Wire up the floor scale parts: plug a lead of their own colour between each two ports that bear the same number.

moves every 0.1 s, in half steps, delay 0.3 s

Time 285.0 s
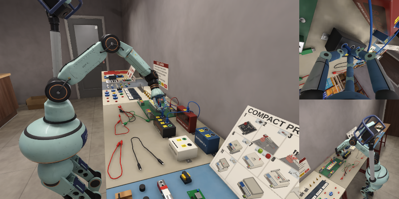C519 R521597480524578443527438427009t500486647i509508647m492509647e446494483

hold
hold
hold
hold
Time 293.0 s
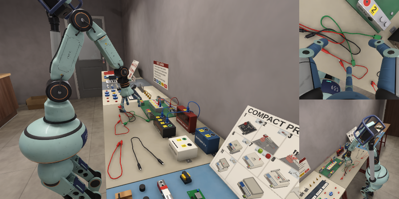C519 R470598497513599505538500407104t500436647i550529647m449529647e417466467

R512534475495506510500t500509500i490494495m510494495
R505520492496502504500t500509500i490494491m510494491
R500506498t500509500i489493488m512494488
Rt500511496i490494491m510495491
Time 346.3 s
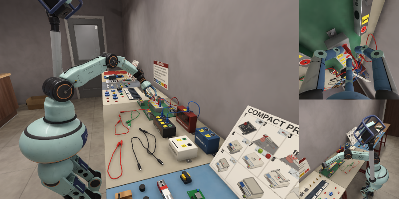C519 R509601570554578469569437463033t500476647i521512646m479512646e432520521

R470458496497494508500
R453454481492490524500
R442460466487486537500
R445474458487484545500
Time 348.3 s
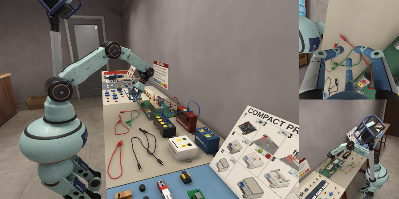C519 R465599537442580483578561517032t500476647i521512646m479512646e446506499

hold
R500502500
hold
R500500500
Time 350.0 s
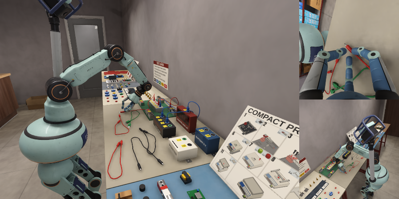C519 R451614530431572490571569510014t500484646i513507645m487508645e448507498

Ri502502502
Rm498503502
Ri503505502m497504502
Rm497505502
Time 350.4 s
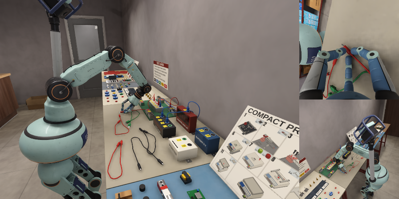C519 R451617530431572490572569510015t500483647i513505645m487506645e448509498

Rt500504500i492498499m508497499
Ri489497496m511497496
Rm510497496
Ri495501498m505500498
Ri496501499
Ri496502499
Rt500501500
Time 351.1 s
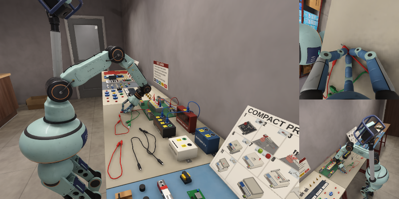C519 R451618530431572490571569510006t500486647i509503645m491503645e448509498

hold
Ri497502500
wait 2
R502490502
R506476504
R510452507i495499498m506499498
R513436509t500499500i493497497m507498497
R510456507i492497496
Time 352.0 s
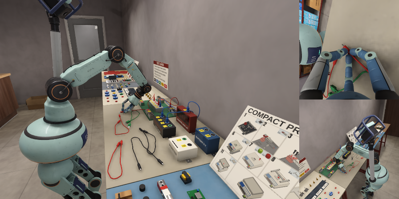C519 R452614531431572490571569510006t500487647i510505646m491504645e448508498

R504486502i491497496m508498497
Ri491498496m508499497
hold
hold
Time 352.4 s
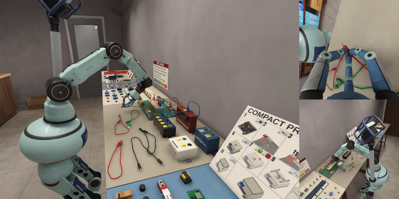C519 R454606532432572490572569510006t500486647i509504646m492503645e446504496

R500478502502500498500
R501452508505498492500
R504428526507494482500
R507416545508490476500
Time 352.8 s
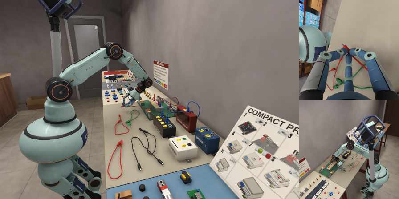C519 R454605532432573491572569510005t500486647i509504646m492503645e445502496

R510422559506488470500
R513438569504488468500
R519448578504490466500
R522456582502492466500
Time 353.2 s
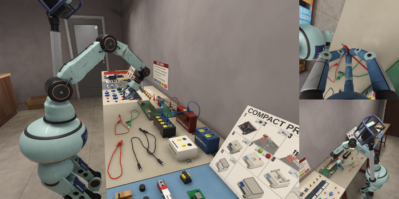C519 R456587543449585490583552520005t500486647i509504646m492503645e436491495

R522464584503494464500
R524472584505496464500
R528476586507498464500
R532480585507500464500
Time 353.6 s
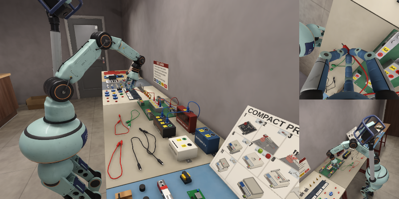C519 R460579558470595489592531525005t500486647i509504646m492503645e429489501

R534482583507504464500
R538486583509506465500
R542488579510508467500
R547490572510510467500
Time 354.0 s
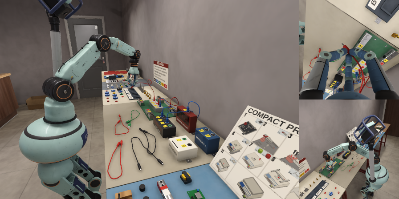C519 R468574577497600493597505526005t500486647i509504646m492503645e425494509

R551492568512512467500
R556494562514514469500
R560496554514516469500
R565496547514516469500
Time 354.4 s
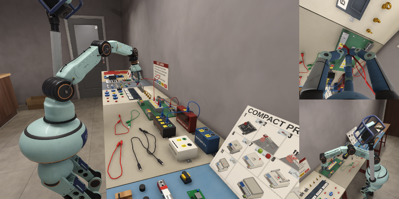C519 R479571593521598500596479518005t500486647i509504646m492503645e423503518

R567498541516516471500
R572498533516516471500
R579498518516518471500
R584500504516520473500
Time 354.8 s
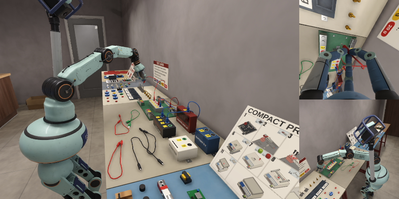C519 R492570605542590507590458503005t500486647i509504646m492503645e424515524

R586498480510522475500
R583500456504522476500
R571508433495520482500
R556518420489518489500
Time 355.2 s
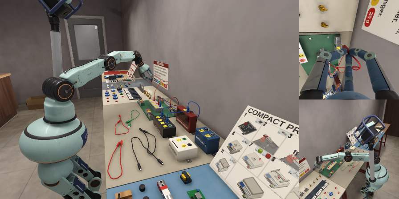C519 R511569605560579507579441484005t500486647i509504646m492503645e428527526

R540542421484514493500
R525566430482510497500
R516586449484508499500
R508594469486506501500
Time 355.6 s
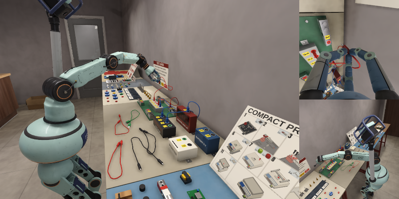C519 R524573589568573494570432479005t500486647i509504646m492503645e432521521

R503580484490502503500
R500552494
R500524498
hold
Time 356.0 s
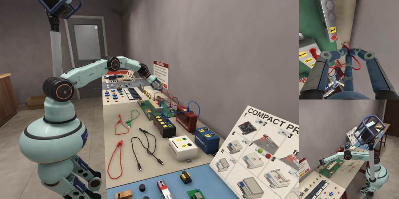C519 R526592581567572483570431483005t500486647i509504646m492503645e435528522

hold
hold
hold
hold
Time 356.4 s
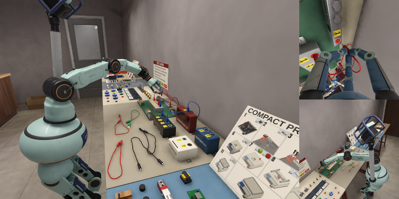C519 R526595580567572483570431483005t500486647i509504646m492503645e435529522

hold
hold
hold
R494514500494502496500
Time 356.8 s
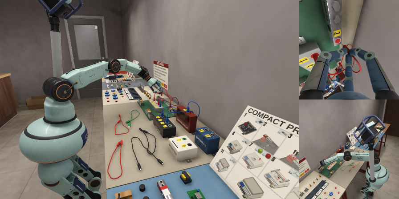C519 R526595581567572483570431483005t500486647i509504646m492503645e435529522

R490526497491502489500
R494524498
R500512498
R504508496
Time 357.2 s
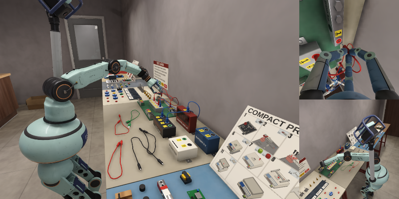C519 R525598580570569480567428485005t500486647i509504646m492503645e435531523

R504508496
R504508496
R504508496
R502506498
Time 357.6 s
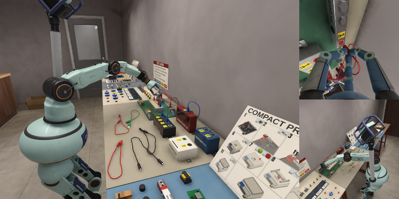C519 R526600579570568480567427485005t500486647i509504646m492503645e435532523

R500504500
R498504500
R498504500
hold
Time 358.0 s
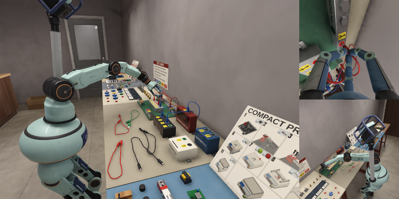C519 R526601579570568480567427485005t500486647i509504646m492503645e435533523

hold
hold
R500506500501500508500
R502508502505500516500
R502510500505500518500
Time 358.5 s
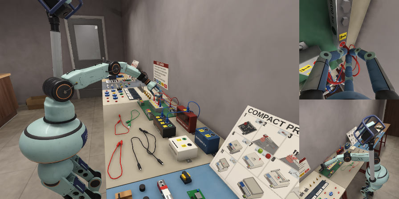C519 R526602579570568480567427485005t500486647i509504646m492503645e435533523

R502510500505500518500
R500514502m508498496
R500518500i492497496m509497496
R500522500
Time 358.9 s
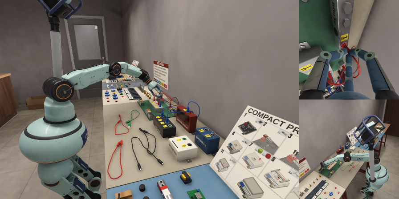C519 R526603579562576482574435483006t500486647i509505646m492504646e437536522

R500522500
R498524500
R500528500
R502528500
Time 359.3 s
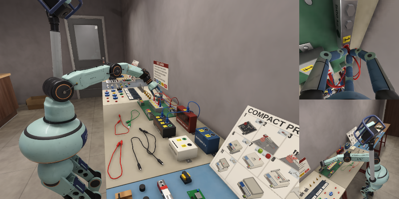C519 R526605579561578483576437483007t500486647i508507646m491507646e437537522

R502526500
hold
hold
R504516500
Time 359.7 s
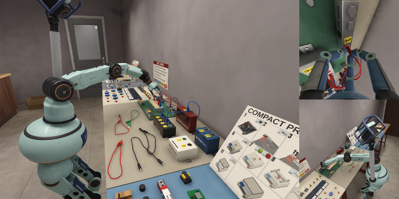C519 R525605579561577483575436483010t500486647i508510646m491510646e437537523

R506506500
R506498498500500504500
R504494498
R502492500i492496496m509496496
R502492502i492498496m509498496
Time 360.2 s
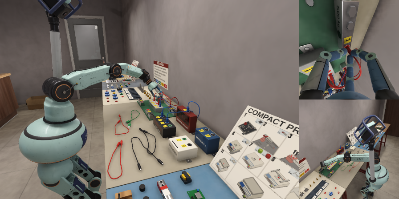C519 R526605579561578482576437483008t500486647i508507646m491507646e437537522

R500494502m508500497
R500496500i494500498
Ri493500497
R500498500i492500497
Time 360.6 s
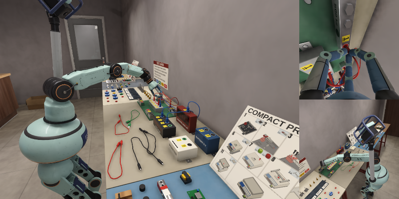C519 R526603579560578482577438483004t500486647i507504645m492503646e438537522

Rt500496500i509506502m492506501
Rt500490500i517510502m484511501
R500498500i520511501m482512500
Ri510505500m490506500
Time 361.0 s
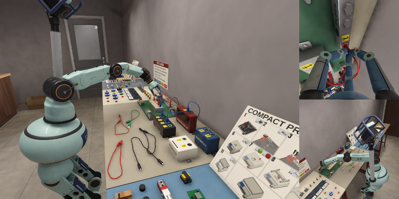C519 R526603579560578482577438483004t500486647i507504645m492503646e438537522

Ri502501500m498501500
Ri498499500
Rm502498501
R498500500
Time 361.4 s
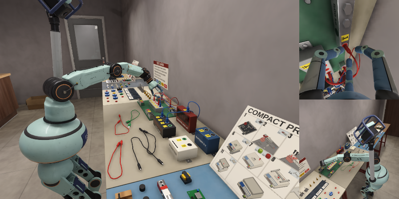C519 R526603579560578482576438483035t500476647i523513646m477513646e438536522

R498496500m501499500
R496490502
R494482502
R490464497
R485446487498500502500
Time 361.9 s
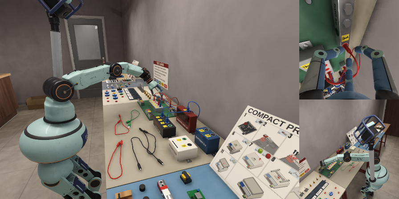C519 R526602579560578482576438483032t500476647i521512646m479512647e437535522

R479428462498500504500
R473418434498504506500
R471424408499508508500
R472440394501510510500
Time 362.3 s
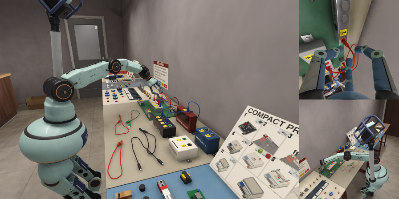C519 R522591576559579482577438484032t500476647i521512646m479512647e436521519

R474454386503514510500
R474464380505518510500
R477474378507520509500
R479482378510522507500
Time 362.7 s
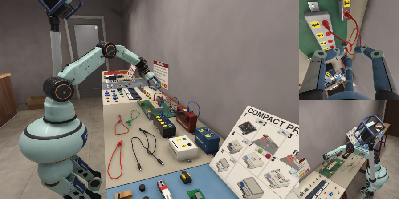C519 R517578557554582479579442479032t500476647i521512646m479512647e432494504

R479488378510524507500
R479492376510526505500
R479498376510528503500
R479502376512530503500
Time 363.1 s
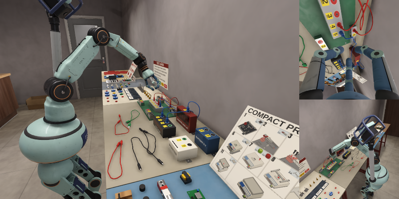C519 R511573530547586478577448464032t500476647i521512646m479512647e427479487

R481508376512532503500
R481512376510534503500
R483518378510534503500
R482524380508534503500
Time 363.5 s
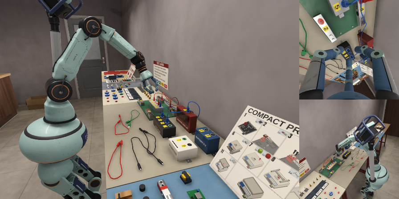C519 R507572502540588476568454443032t500476647i521512646m479512646e421470473

R482530382506536502500
R484538385506538502500
R486548389506536504500
R488560393504534506500
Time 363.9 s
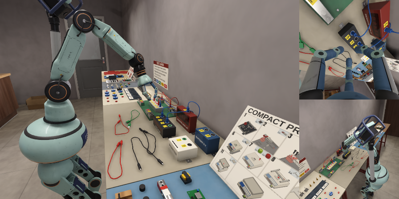C519 R503577475532591474551460424032t500476647i521512646m479512646e419467464

R491576407499530510500
R491588423497522514500
R497576454497512514500
R499554480497506510500
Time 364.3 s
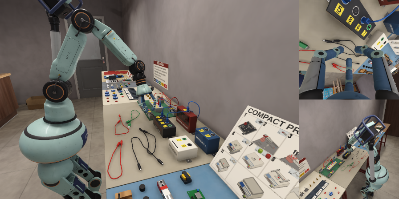C519 R499589451521593470530465412032t500476647i521512646m479512647e428471459

R498528494
hold
hold
hold
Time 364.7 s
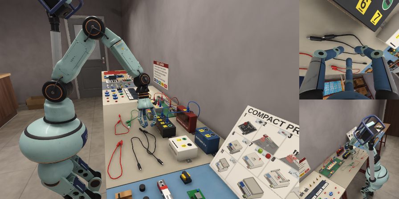C519 R498604442510594467526466410032t500476647i521512646m479512647e438478458

hold
hold
R504516498
R508530497
R510536497
